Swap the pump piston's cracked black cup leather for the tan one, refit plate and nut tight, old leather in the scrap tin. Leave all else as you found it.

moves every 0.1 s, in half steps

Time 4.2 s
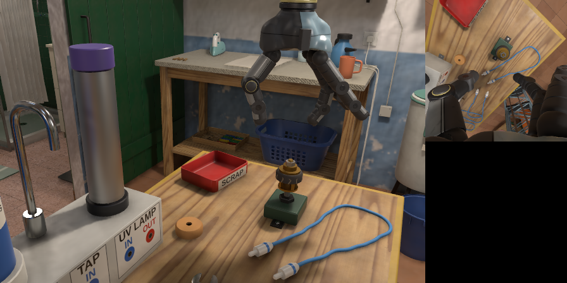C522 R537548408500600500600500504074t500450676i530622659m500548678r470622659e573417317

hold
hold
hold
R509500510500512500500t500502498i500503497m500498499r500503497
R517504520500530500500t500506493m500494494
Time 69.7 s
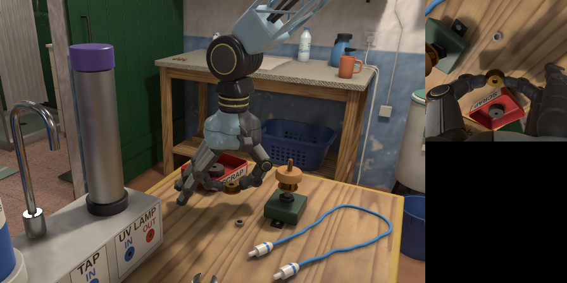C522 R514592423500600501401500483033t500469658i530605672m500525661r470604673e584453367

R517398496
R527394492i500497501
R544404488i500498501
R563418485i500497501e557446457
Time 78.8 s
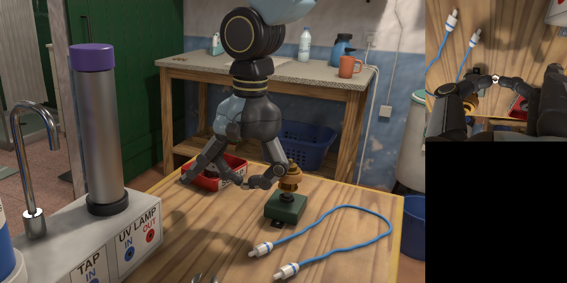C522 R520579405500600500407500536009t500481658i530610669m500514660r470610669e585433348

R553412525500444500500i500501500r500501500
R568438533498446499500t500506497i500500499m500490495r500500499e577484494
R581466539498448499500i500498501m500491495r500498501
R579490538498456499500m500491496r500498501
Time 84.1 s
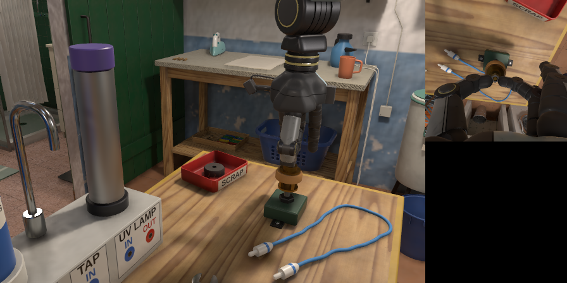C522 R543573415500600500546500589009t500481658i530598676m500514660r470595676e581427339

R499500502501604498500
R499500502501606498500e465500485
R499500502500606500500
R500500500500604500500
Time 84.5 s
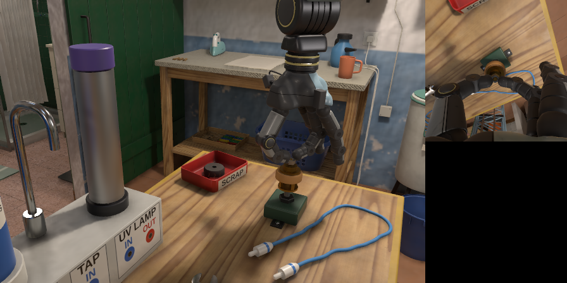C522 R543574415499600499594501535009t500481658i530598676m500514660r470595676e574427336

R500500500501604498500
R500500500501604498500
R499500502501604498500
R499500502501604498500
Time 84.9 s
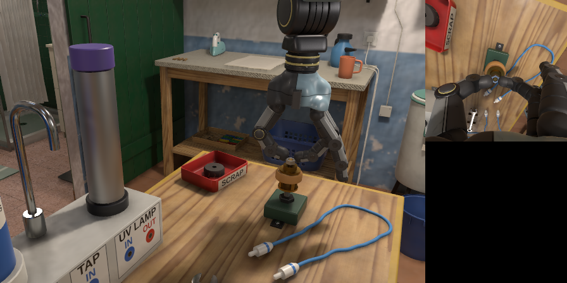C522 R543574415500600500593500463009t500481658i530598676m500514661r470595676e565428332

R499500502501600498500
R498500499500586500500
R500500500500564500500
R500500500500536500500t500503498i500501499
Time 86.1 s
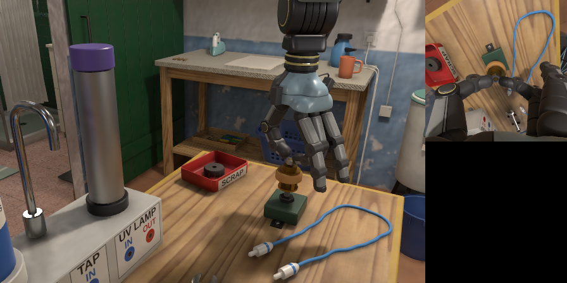C522 R543573415500600500558500419010t500481658i530598675m500515661r470595676e557429328

R500502500500482500500t500498500m500502500
R502500501500462500500t500497500m500502500
R502500501500436500500t500494500i500503498m500507500r500504498
R502500501500412500500t500496500i500513492r500517491e540492517
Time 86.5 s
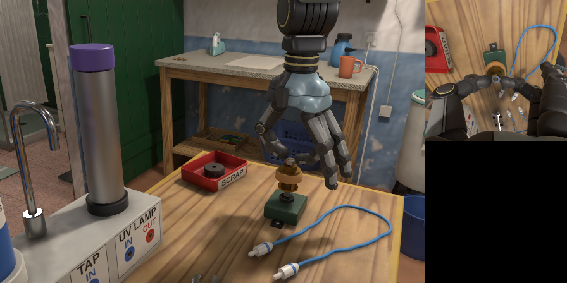C522 R543574415500600500581500442018t500478658i530600674m500519661r470597675e560429330

R500502500500398500500i500515491m500504499r500520489
R502500501499394502500i500516489r500516490
R500500500499394502500i500514489r500513490
R499500502499396502500i500511491r500510492
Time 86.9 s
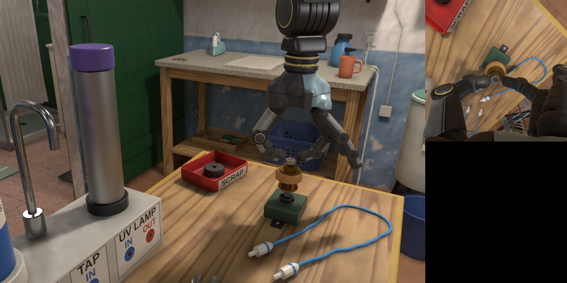C522 R543574415500600500599500513022t500476658i530619661m500522660r470618662e568427334

R499500502500396500500r500508494
R499500502500396500500i500504497
R500500500499394502500
R500500500499394502500r500501499
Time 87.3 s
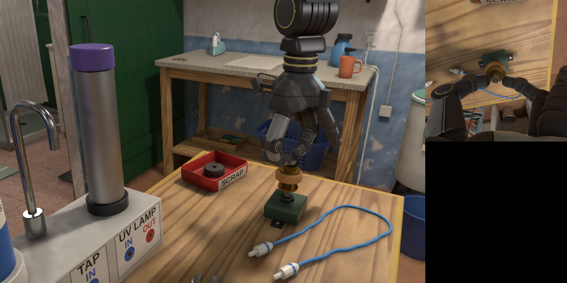C522 R543574415500600500565500576022t500476658i530625657m500522660r470624657e576427337

R502500501499396502500e545502521
R500500500500396500500
R500500500500396500500
R498500499499396502500
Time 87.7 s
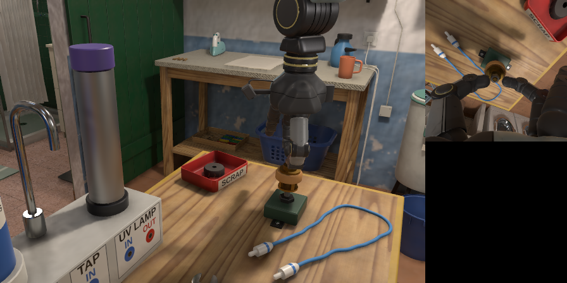C522 R543574415500600500496500600022t500476658i530625657m500522660r470625657e584427341

R498500499499396502500
R500502500499394502500
R500502500500394500500e544510523
R500502500500396500500
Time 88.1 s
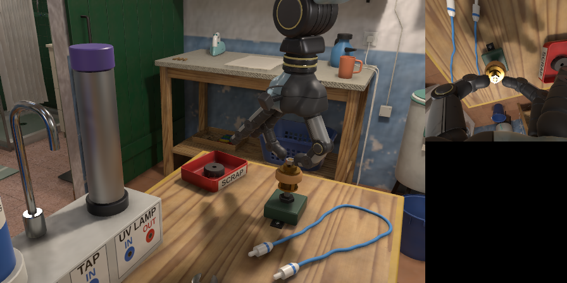C522 R542574415500600500429500571022t500476658i530625657m500522660r470625657e592429345

R501500498500396500500
R501500498499396502500
R499500497499396502500
R500500500500396500500
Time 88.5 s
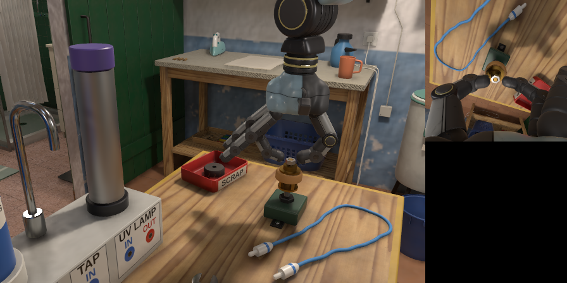C522 R542574415500600500400500505022t500476658i530625657m500522660r470625657e601431349

R501500498500394500500
R501500498500394500500e550524526
R503502499499396502500
R502500501499398502500
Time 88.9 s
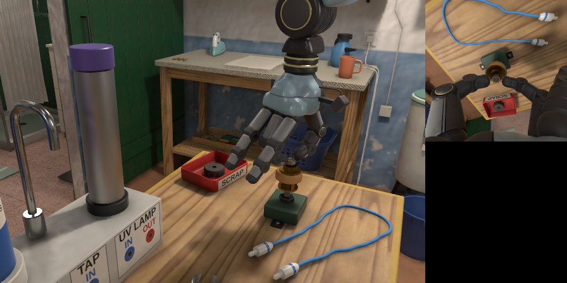C522 R543574415500600500423500436022t500476658i530625657m500522660r470625657e611435354

R501500498500398500500
R498500499500398500500
R501502498500400500500
R502502501500402500500
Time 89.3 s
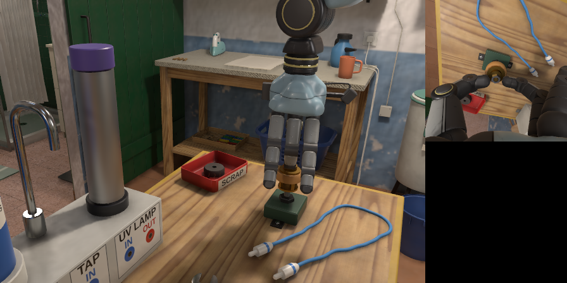C522 R543574415500600500484500401022t500476658i530625657m500522660r470625657e619441358

R501502498500400500500
R500500500499400502500e545538526
R502500501499414502500
R502500501500430500500
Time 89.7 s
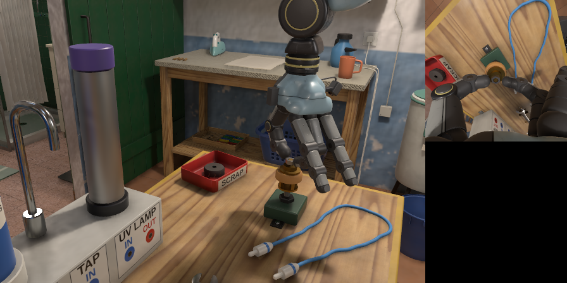C522 R543574415500600500547500412022t500476658i530625657m500522660r470625657e628447363

R498500499500458500500
R498500499500482500500
hold
hold
hold
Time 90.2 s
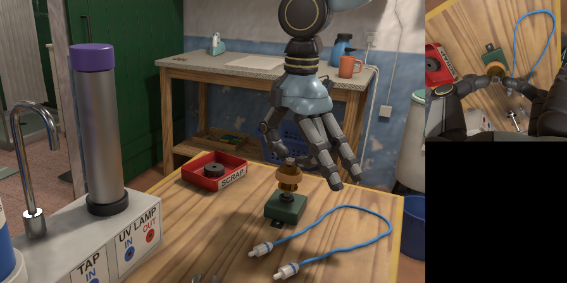C522 R543574415500600500558500419022t500476658i530625657m500522660r470625657e629449364

R500500500500502500500t500503500m500497500
R500500500500504500500t500505500m500495500
R500500500
R500500500500504500500t500504500m500495500
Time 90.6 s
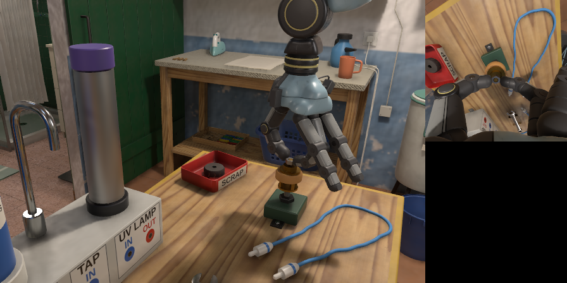C522 R543574415500600500557500418014t500480658i530625657m500517660r470625657e629449364

R500500500500508500500t500503500m500496500
R500500500500516500500t500498500m500499500
R500500500500536500500t500501498i500499501m500496497r500497502
R500500500500558500500i500497502r500495504e481482490
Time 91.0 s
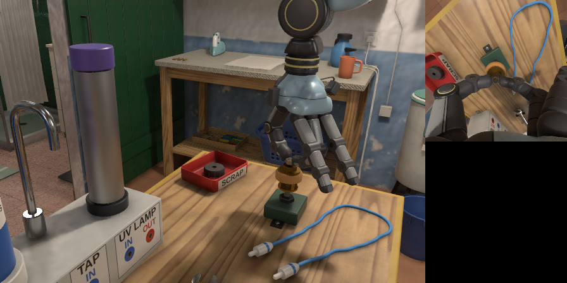C522 R543574415500600500541500409012t500480657i530624657m500516660r470623658e628448363

R498500499500578500500t500503499i500497503m500495498r500494505
R498500499500590500500i500497502
R498500499501598498500i500495504m500494498r500496503
R498502499501600498500t500503499r500496503
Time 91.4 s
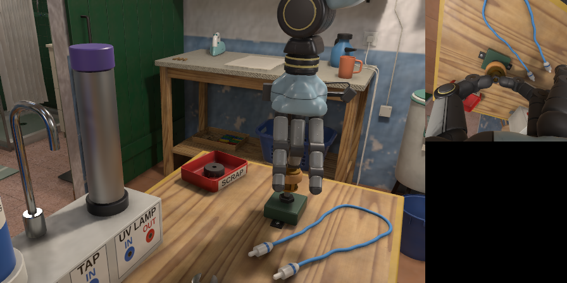C522 R543574415500600500478500402011t500481657i530619662m500515660r470618662e621441359

R497502501500600500500i500494504m500493497r500496503e458476480
R499502502500602500500t500504498i500495504m500492496r500496503
R499502502498602499500t500505498i500495504m500492496r500496503
R500502500498604499500i500496503m500491496r500496503
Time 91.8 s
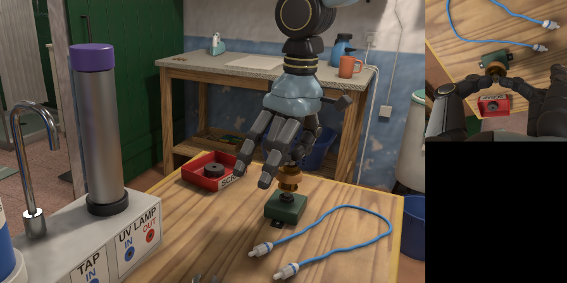C522 R542574415500600500420500441011t500481657i530613666m500515660r470613666e612436354

R500502500500604500500t500506497i500496503m500490495r500495503
R499502502501604498500i500496502m500489495r500495503
R499502502501602498500t500507497i500496502r500495503
R499502502500602500500i500496502m500488494r500496503e461488484
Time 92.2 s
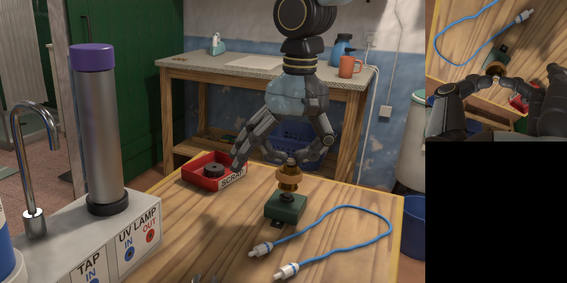C522 R542574415500600500400500510010t500481657i530608669m500515660r470607669e602432350

R499502502500604500500t500508496i500495503m500487493r500495503
R501502503500604500500i500494503r500495503
R502502501500604500500t500509496i500494504m500486493r500494503
R502502501500604500500i500494503m500485492r500494503
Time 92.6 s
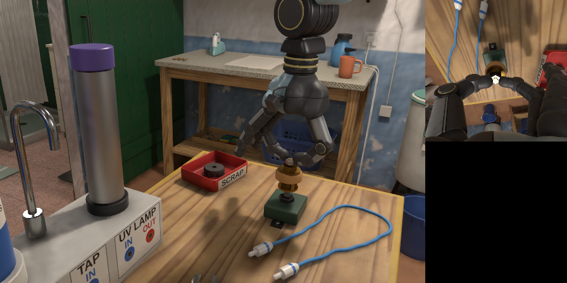C522 R542574415499600500433499574010t500481658i530602673m500515660r470601673e594429346

R502502501501604498500i500494503r500494503
R499502502499604497500t500508496i500495502m500486493
R500504500500602500500i500496502m500487493r500497502
R500504500500602500500r500497501e467496486
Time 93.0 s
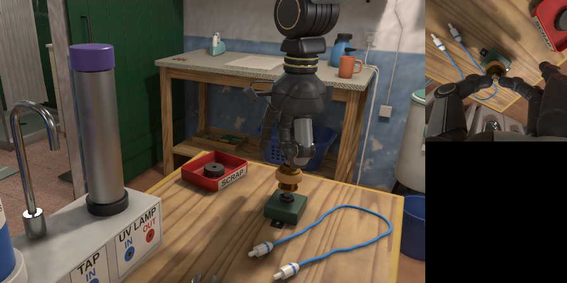C522 R543574415499600500499500600010t500481658i530596676m500514660r470597676e586428342

R500504500501604498500t500507496m500488493
R500504500501604498500m500488494
R500504500501604498500
R500502500500604500500
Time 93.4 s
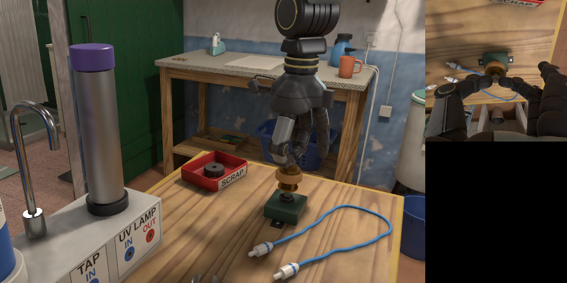C522 R543574415500600500567500575010t500481657i530595676m500514660r470594676e578427338

R500502500500604500500
R500502500501602498500
R500504500501602498500
R500504500501604498500e464504487
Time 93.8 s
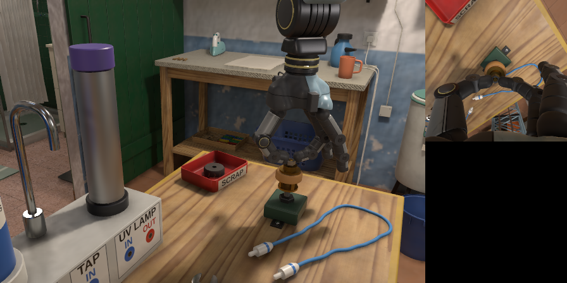C522 R543574415500600500599500511010t500481658i530595676m500514660r470594676e570427334

R500502500500598500500
R499502502500582500500
R499502502500560500500
R499502502501532498500
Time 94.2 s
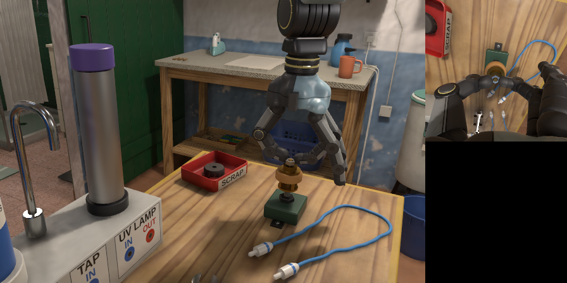C522 R543574415499600500591501459010t500481658i530595676m500514660r470594676e564428332

hold
R499504502500500500500
Rt500506497m500489494
R500500500500500500500
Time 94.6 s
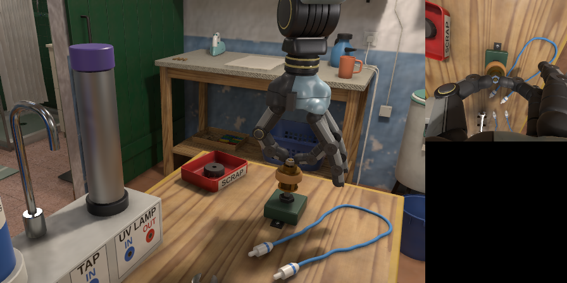C522 R543574415500600501591501458010t500482658i530595676m500514660r470594676e563428331

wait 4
R500500500500500500500
hold
hold
hold
R500502500500498500500t500504498m500493496
R500504500498496499500t500501500m500499500
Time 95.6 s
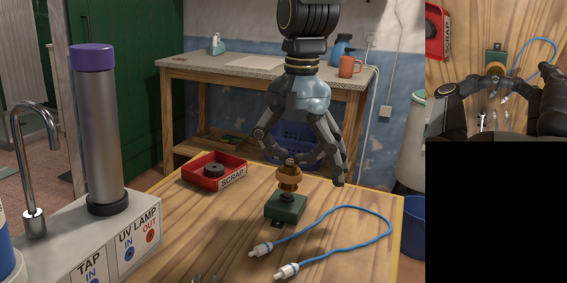C522 R543574415500600501591501458010t500482658i530595676m500514660r470594676e563428331

R500504500498496499500t500499500m500501500
R500504500498492499500
R500504500500474500500t500498500m500501500
R500502500500452500500t500498500m500502500
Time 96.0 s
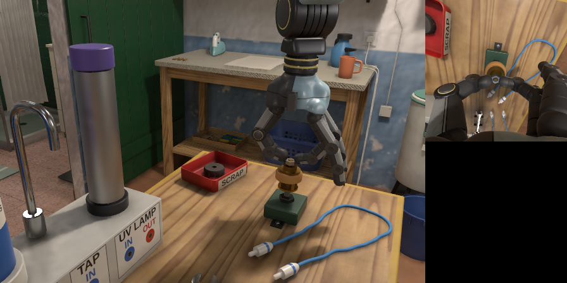C522 R543575415500600500594500465012t500481657i530595676m500516660r470594676e564428332

R500502500500426500500t500495500i500502499m500505500r500502499
R502500501499408502500t500494500i500514492m500507500r500514493
R499500502499398502500t500496500i500517491r500520489
R501498503499398502500t500499500i500516490m500502500r500517490
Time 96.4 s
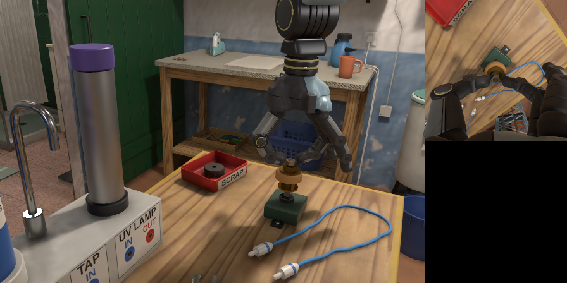C522 R543575415500600500597500524023t500476657i530606670m500522660r470606670e570427335

R500500500500398500500i500514490r500514490
R500500500500398500500i500513490r500511491
R500500500499396502500i500509493r500509493
R499498502499396502500i500506495
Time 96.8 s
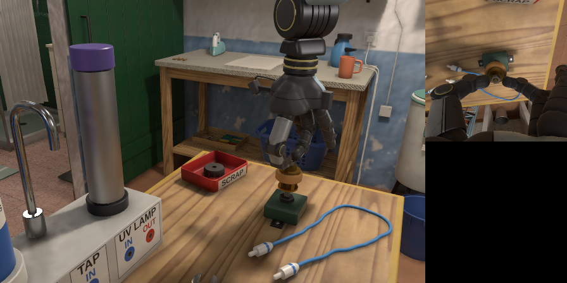C522 R543575415500600500556500583023t500476657i530622659m500522660r470622659e578427338

R500500500499398502500r500503498e545504521
R498500499500398500500
R500500500500398500500
R500500500500398500500
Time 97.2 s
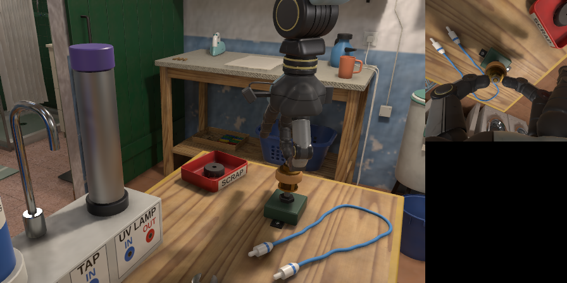C522 R542575415500600500487500599023t500476657i530624657m500522660r470625657e586428342

R500500500499398502500
R500500500499396502500
R500500500499396502500
R499500497500398500500e546512524
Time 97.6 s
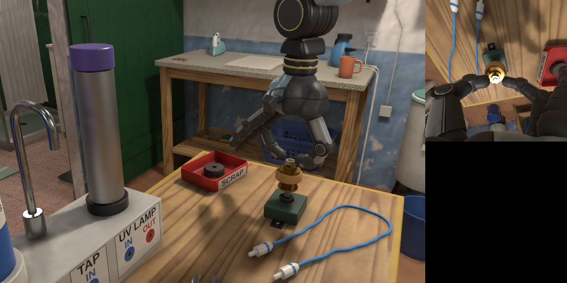C522 R542575415500600500424500565023t500476657i530624657m500522660r470625657e594429346

R499500497500398500500
R500500500500398500500
R500500500500398500500
R500500500500398500500
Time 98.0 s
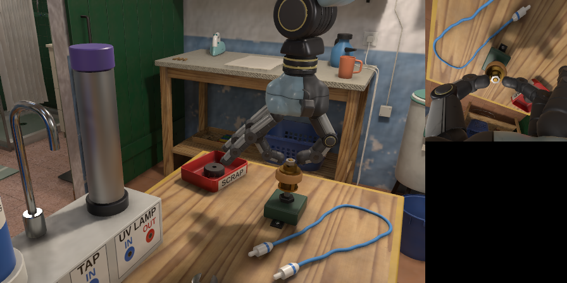C522 R542575415500600501400500499023t500476657i530624657m500522660r470625657e603432350

R501500498499398502500
R503502499499398502500
R503500499500398500500
R500500500500396500500
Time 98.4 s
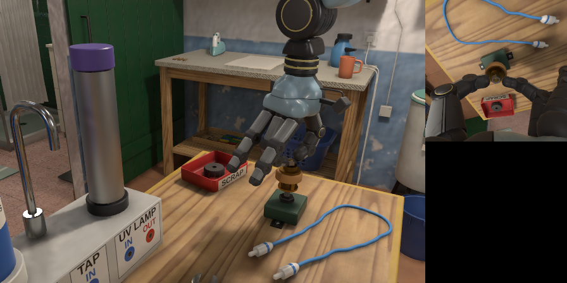C522 R543575415500600500426500433023t500476657i530624657m500522660r470625657e612436355

R500500500500396500500e547532527
R502502501500398500500
R502500501500410500500
R500498500500426500500
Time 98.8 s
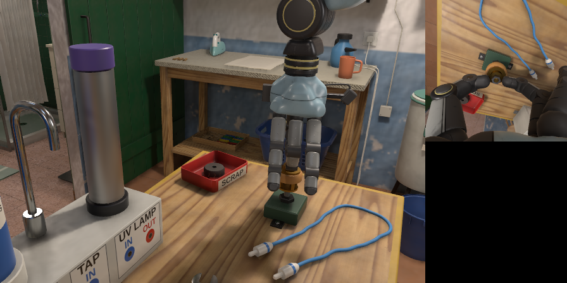C522 R543575415500600500487500401023t500476657i530624657m500522660r470625657e621442359

R501500498500452500500
R500500500500478500500
hold
R498500499
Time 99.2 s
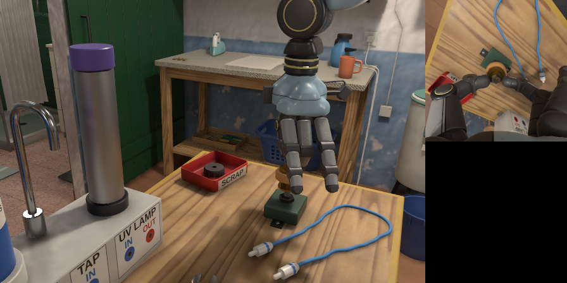C522 R543575415500600500510500400023t500476657i530624657m500522660r470625657e623444361

hold
Rt500502500m500498500
Rt500505500m500495500
R500500500499502502500
Rm500495500
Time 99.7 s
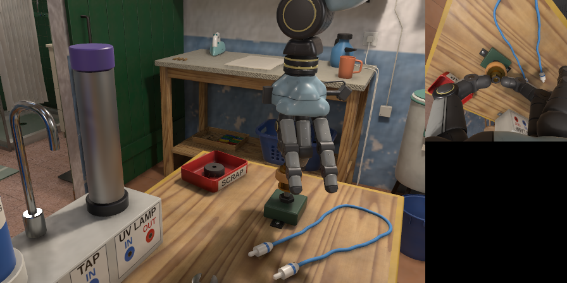C522 R543575415500600500509500400016t500479657i530624657m500518660r470625657e623444361

R500500500500504500500t500503500m500495500
R500500500500508500500t500503500
R500500500500518500500t500503500m500501500
R500500500500538500500t500501498i500499501m500495497
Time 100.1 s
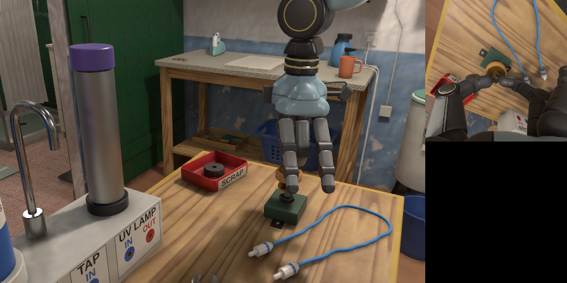C522 R543575415500600500502500400011t500481658i530624657m500516660r470625657e623443360

R498500499500560500500i500497503r500498502
R498500499500580500500t500501499i500496504m500494498r500497503e468478484
R500502500498594499500i500495505r500496503
R500502500498600499500t500503499i500494504r500497503
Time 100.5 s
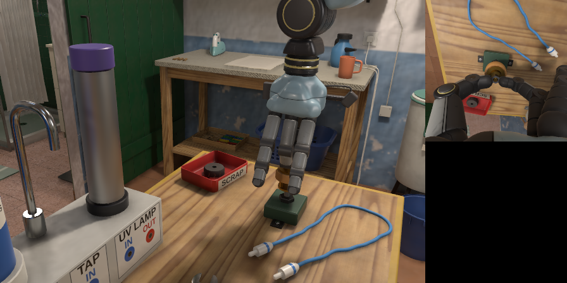C522 R543575415499600500452500412011t500481657i530621660m500515659r470622660e617439357

R500502500499602497500i500497502m500494498r500497502
R500502500501602498500t500504499i500497502r500495504
R500502500501602498500t500504498i500496503m500493497r500495504
R500502500500602500500t500505498i500494504m500492496r500494505e462484482
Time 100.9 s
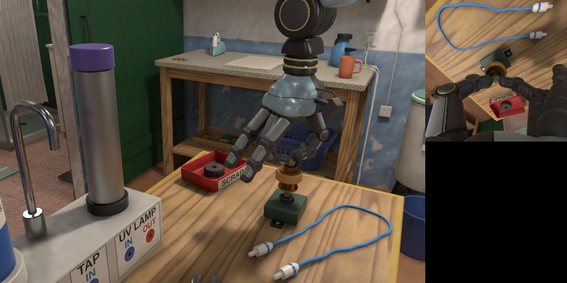C522 R542575415500600500406500465011t500481657i530616664m500515660r470617664e607434352

R500502500500604500500i500494504m500491496
R502502501500604500500t500506497i500495503m500490495
R502502501501606498500i500495503m500489495r500499500
R502502501498606499500t500507497i500495503
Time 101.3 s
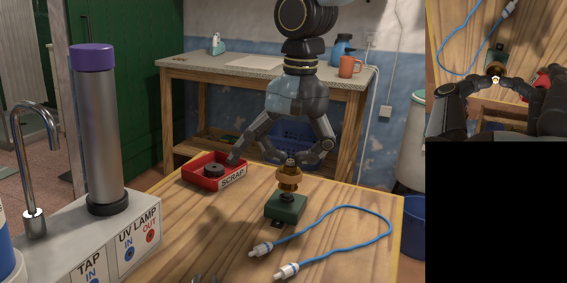C522 R542575415500600500407500538011t500481657i530609668m500515660r470612667e598430348

R502502501500606500500i500495503m500488494r500499501
R500502500500604500500t500508496i500495503m500487493r500494504
R500502500501606498500i500495503m500486493
R500502500499606497500t500508496i500495503r500497502e461494484
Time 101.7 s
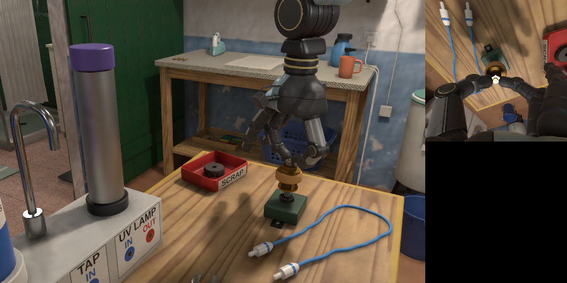C522 R543575415499600500458500591010t500481657i530603672m500515660r470608670e590428344

R502502501501606498500t500509495i500495503m500485492r500496502
R503502499500606500500i500495503r500495503
R501502498500606500500t500508496i500495502m500486493
R501502498500606500500r500495503
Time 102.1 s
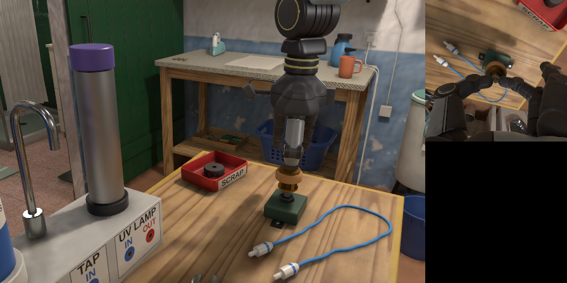C522 R543575415499600500531501595010t500481657i530598675m500515660r470603673e582427340

R501502498501604498500i500497501m500487493
R501502498501604498500r500498501
R500502500501606498500
R500502500501606498500r500499500e463504484
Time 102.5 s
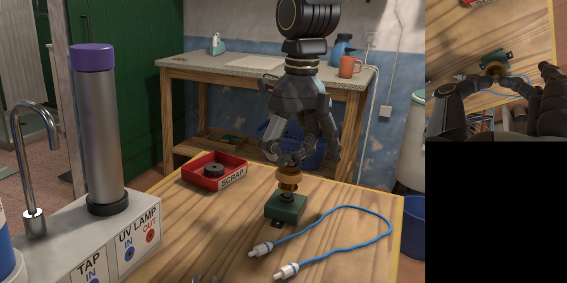C522 R543575415499600500587500549010t500481657i530595676m500514660r470600674e573427336

R500502500501606498500m500488494r500499500
R500502500500606500500t500507496r500498501
R500502500500594500500r500497501
R500502500500576500500
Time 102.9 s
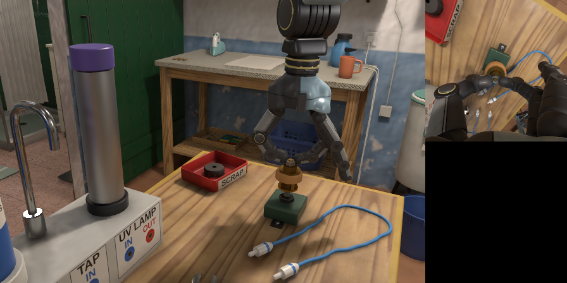C522 R543575415499600500599501486010t500481658i530595676m500514660r470598675e566428333

R500502500498548499500
R500502500498522499500r500498501
hold
hold
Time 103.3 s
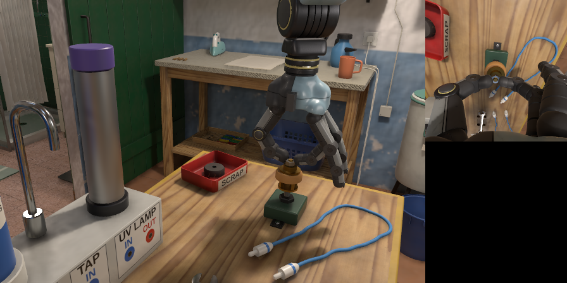C522 R543575415499600500591500458010t500481657i530595676m500514660r470595676e563428332

Rt500505497m500492496
R500502500500498500500t500501499m500497499r500501500
R500502500500496500500t500499500m500501500
R500502500500492500500
R500502500500474500500t500498500m500502500
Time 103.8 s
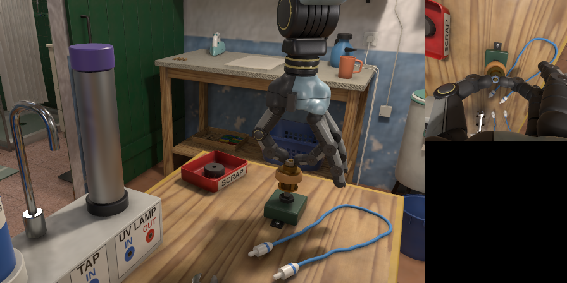C522 R543575415500600500592500460011t500481657i530595676m500515660r470596676e564428332

R500502500500452500500
R500502500500426500500t500496500m500504500
R500500500500408500500t500495500i500511494m500506500r500511494
R499500502500398500500i500520489r500516491
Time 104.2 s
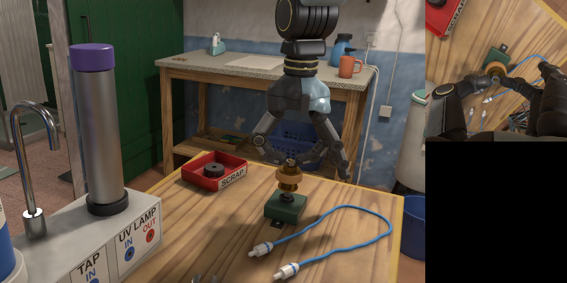C522 R543575415500600500600500506018t500478657i530597675m500519660r470598675e568428334

R499500502499396502500t500499500i500520488r500516490
R499500502499396502500i500515490r500514490
R500498500499398502500i500512491r500513490
R500498500499398502500r500511491e546498520
